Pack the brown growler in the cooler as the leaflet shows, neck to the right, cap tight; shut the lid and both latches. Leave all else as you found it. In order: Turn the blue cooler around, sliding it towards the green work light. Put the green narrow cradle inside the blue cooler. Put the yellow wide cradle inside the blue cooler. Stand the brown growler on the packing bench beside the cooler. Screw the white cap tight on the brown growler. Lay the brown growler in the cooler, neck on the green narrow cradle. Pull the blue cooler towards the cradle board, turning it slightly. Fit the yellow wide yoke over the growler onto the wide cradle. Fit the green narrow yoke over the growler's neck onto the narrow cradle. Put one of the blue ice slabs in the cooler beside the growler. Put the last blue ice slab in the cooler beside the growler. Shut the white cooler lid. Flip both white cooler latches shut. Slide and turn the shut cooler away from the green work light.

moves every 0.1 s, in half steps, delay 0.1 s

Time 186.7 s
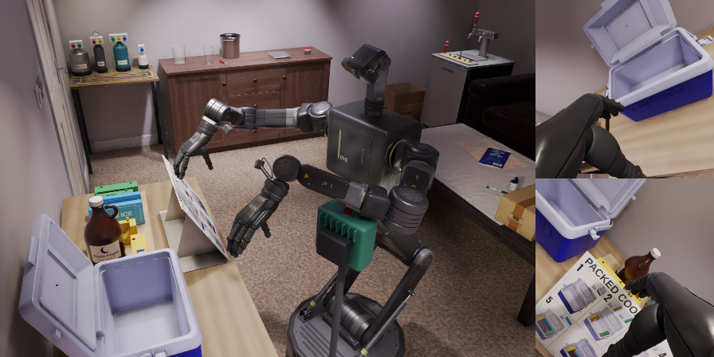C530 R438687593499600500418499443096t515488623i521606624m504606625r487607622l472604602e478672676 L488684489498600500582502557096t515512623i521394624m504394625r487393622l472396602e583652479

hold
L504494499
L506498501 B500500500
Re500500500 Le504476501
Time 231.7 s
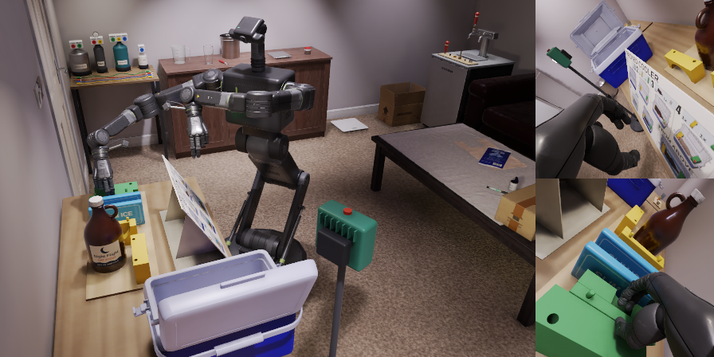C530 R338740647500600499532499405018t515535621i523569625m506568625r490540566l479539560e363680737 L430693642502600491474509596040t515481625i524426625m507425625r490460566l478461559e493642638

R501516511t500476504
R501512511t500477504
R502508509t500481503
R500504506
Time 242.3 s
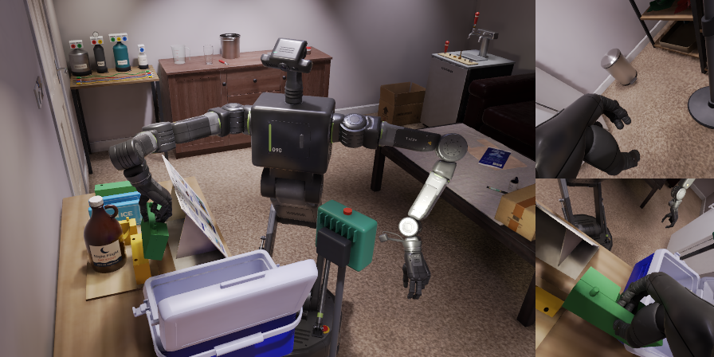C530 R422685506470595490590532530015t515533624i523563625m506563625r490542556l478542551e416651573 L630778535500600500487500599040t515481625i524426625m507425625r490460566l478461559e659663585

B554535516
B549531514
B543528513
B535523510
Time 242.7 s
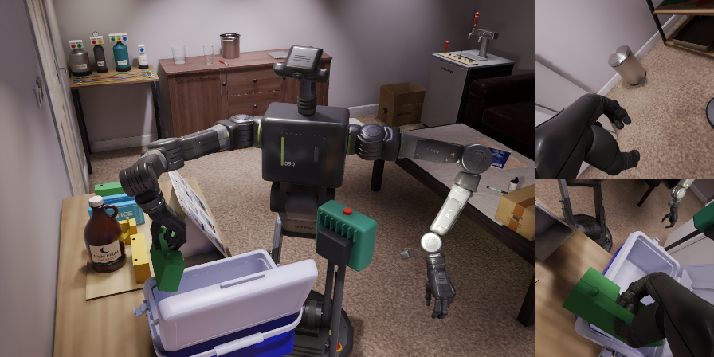C530 R436686477470595489589532534015t515533624i523563625m506563625r490542556l478542551e427651545 L642778516500600500483500599040t515481625i524426625m507425625r490460566l478461559e670663567

B527517508
B516510505
R497498505
hold
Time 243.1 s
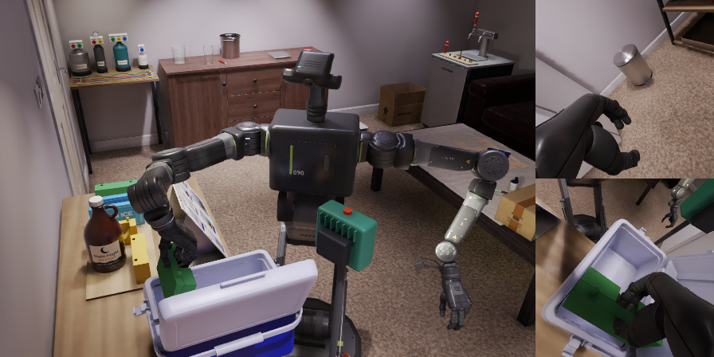C530 R442685467471595488588532535015t515533624i523563625m506563625r490542556l478542551e431651535 L647778509500600500482500598040t515481625i524426625m507425625r490460566l478461559e674663561

hold
hold
hold
hold
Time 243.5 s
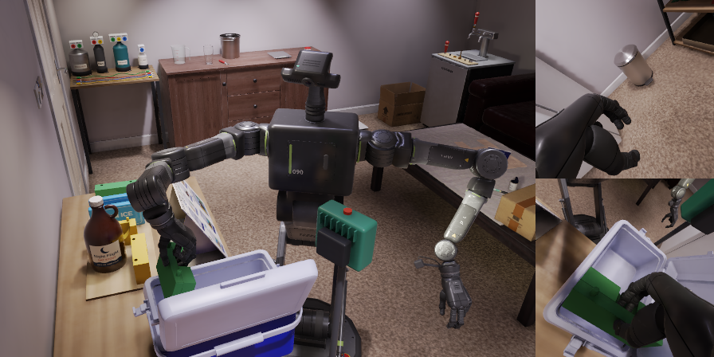C530 R441685469471595488588532535015t515533624i523563625m506563625r490542556l478542551e431651535 L647778510500600500482500598040t515481625i524426625m507425625r490460566l478461559e673663561

hold
hold
hold
R500510500503498497500
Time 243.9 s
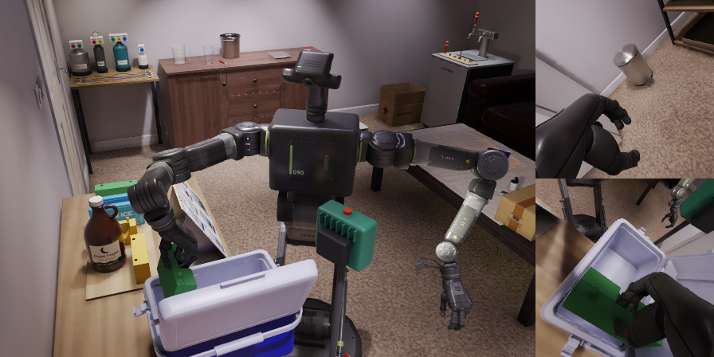C530 R441685468471595488588532535015t515533624i523563625m506563625r490542556l478542551e431651535 L647778510500600500482500598040t515481625i524426625m507425625r490460566l478461559e673663561

R503526497505496495500
R501558494
R495582495
R490600498
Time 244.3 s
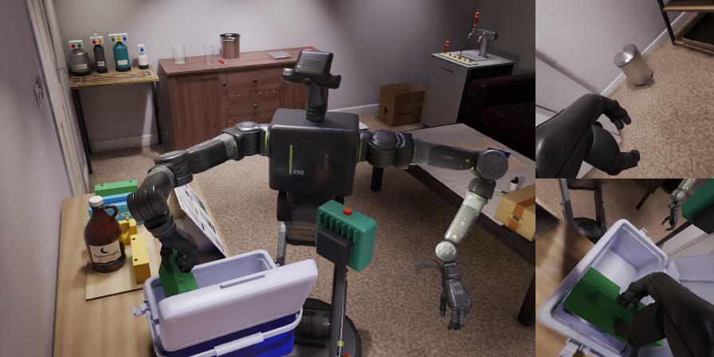C530 R442693467473596490588529538015t515533624i523563625m506563625r490542556l478542551e433657533 L647778510500600500482500598040t515481625i524426625m507425625r490460566l478461559e673663561

R490600500500500500500
R492598500
R492594498e504540499
R493592496e509534496
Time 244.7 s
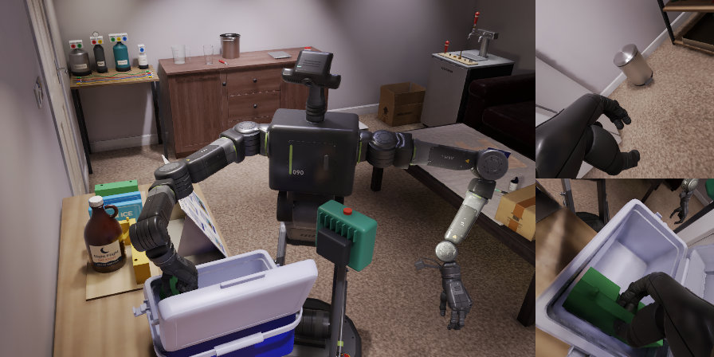C530 R440714467473596491588529538015t515533624i523563625m506563625r490542556l478542551e433666534 L647778510500600500482500598040t515481625i524426625m507425625r490460566l478461559e673663561

R495588497
R494578499
R494564500
R496544501
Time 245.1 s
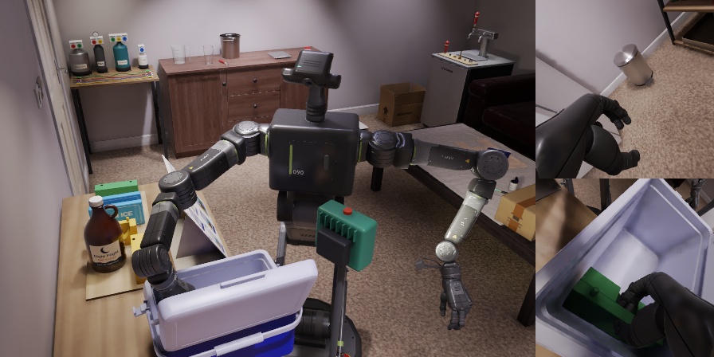C530 R439732466473596491588529538015t515533624i523563625m506563625r490542556l478542551e435673533 L647778510500600500482500598040t515481625i524426625m507425625r490460566l478461559e673663561

R500528502
R500518502
R500514502
hold
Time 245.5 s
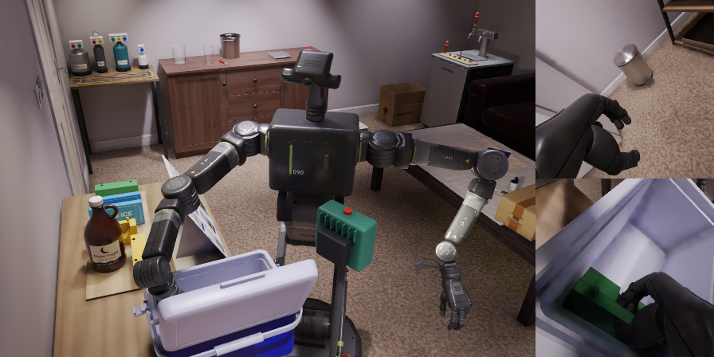C530 R439738466473596490588529538015t515533624i523563625m506563625r490542556l478542551e437676533 L647778510500600500482500598040t515481625i524426625m507425625r490460566l478461559e673663561

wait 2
R498498501
Rt500512496i499493498m500494498
Rt500504499i500498499m500498499
Rt500499500i500501500m500501500
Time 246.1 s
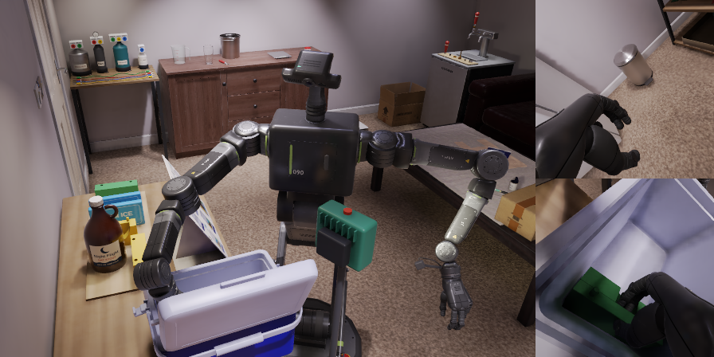C530 R439739466473596490588529538015t515532624i523563625m506563625r490542556l478542551e437676533 L647778510500600500482500598040t515481625i524426625m507425625r490460566l478461559e673663561

Rt500499500i500502500m500501500
Rt500498500i500502500m500502500
Rt500498500i500502500m500502500
Rt500497500i500502500m500503500
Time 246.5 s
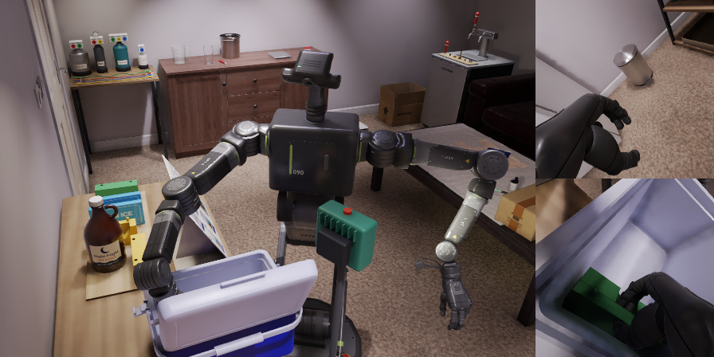C530 R439739466473596490588529538020t515530624i524565625m506565625r490542556l478542551e437676533 L647778510500600500482500598040t515481625i524426625m507425625r490460566l478461559e673663561

Ri500502500m500502500r500500501
hold
hold
hold
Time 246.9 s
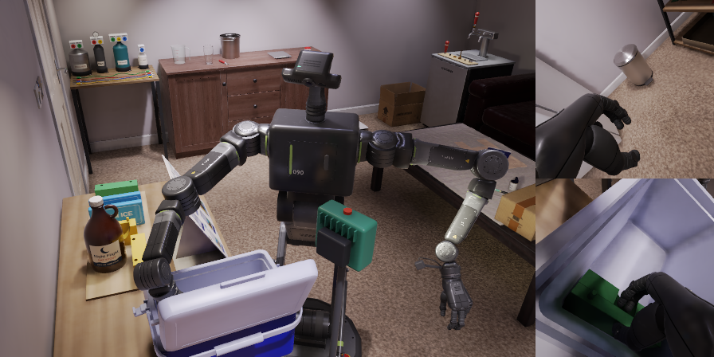C530 R439738466473596490588529538025t515527624i524567625m506567625r490542557l478542551e437676533 L647778510500600500482500598040t515481625i524426625m507425625r490460566l478461559e673663561

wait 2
R498492501
R498484501
R498474500
R500470502
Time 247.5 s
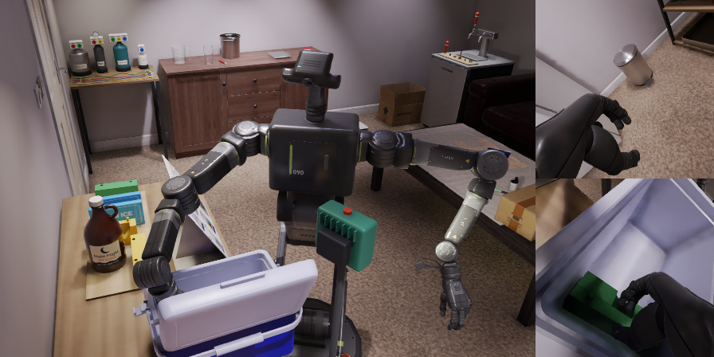C530 R439736466473596490588529537025t515527624i524567625m506567625r490542557l478542551e436674533 L647778510500600500482500598040t515481625i524426625m507425625r490460566l478461559e673663561

R503456503t500499500r500499502l500499501
R507440506i500501500m500501500r500500504l501498505
R513412507t500498500r500499504l500499504e480460505
R518392511l500499503e480448505
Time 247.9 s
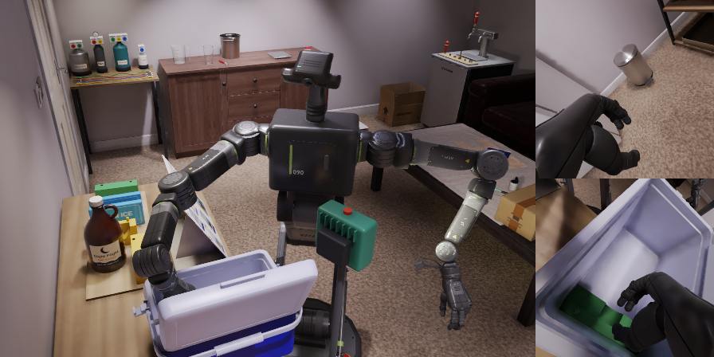C530 R441724467473596490588529538026t515527624i524568625m506568625r490542561l479540555e433670534 L647778510500600500482500598040t515481625i524426625m507425625r490460566l478461559e673663561

R520374511r500498504l500500502
R517378513500506498500r500499505
R493410513502524492500r500499503l500500502
R464448514503544488500r500500502
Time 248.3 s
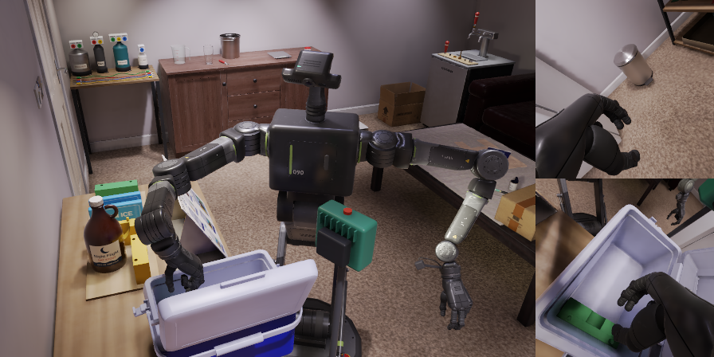C530 R443700469475596493592526528027t515526624i524568625m506568625r490540565l478540558e430660536 L647778510500600500482500598040t515481625i524426625m507425625r490460566l478461559e673663561

R436470517503556486500l500500502
R422470522502560484500
R418466525500562484500l501500501
R417464527498560485500l501499501
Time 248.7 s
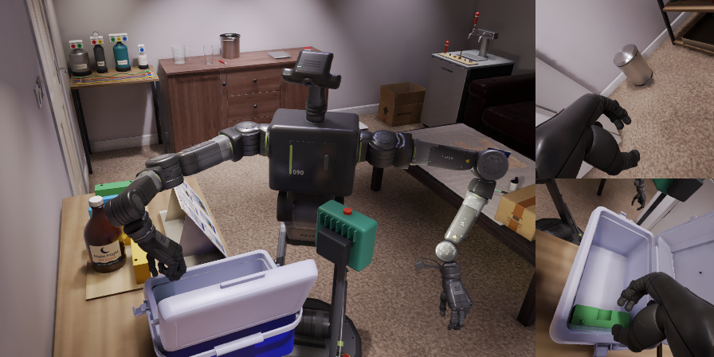C530 R430695473483599503598517493027t515526624i524568625m506568625r490540566l478540559e422659543 L647778510500600500482500598040t515481625i524426625m507425625r490460566l478461559e673663561

R417464527495560486500e454492561
R417464527495560488500e456488561
R421466526493560488500
R426468525493558488500
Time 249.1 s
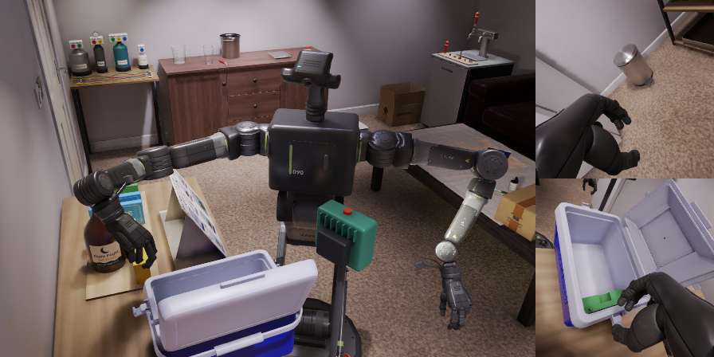C530 R412687479495600503585506447027t515526624i524568625m506568625r490540566l479539560e413657555 L647778510500600500482500598040t515481625i524426625m507425625r490460566l478461559e673663561

R444476519492550490500
R464484512493540494500
R484492506495524497500
hold
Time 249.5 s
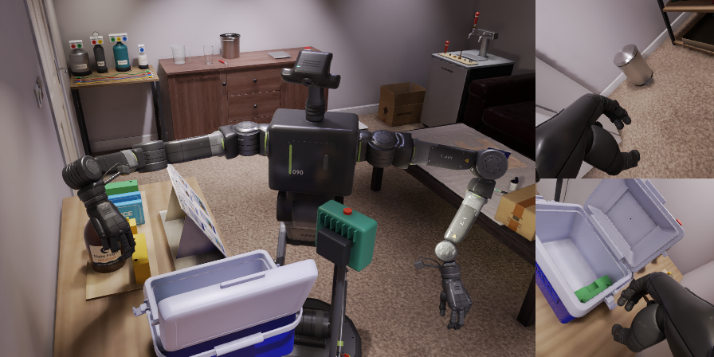C530 R405684481501600500570499428027t515526624i524568625m506568625r490540566l479539560e408658565 L647778510500600500482500598040t515481625i524426625m507425625r490460566l478461559e673663561

hold
hold
hold
R498500500
R496502499
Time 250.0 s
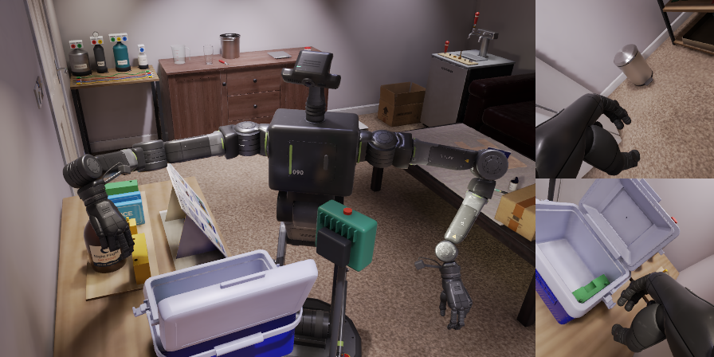C530 R405684481500600500570499428027t515526624i524568625m506568625r490540566l479539560e408658565 L647778510500600500482500598040t515481625i524426625m507425625r490460566l478461559e673663561

hold
hold
hold
B497498496
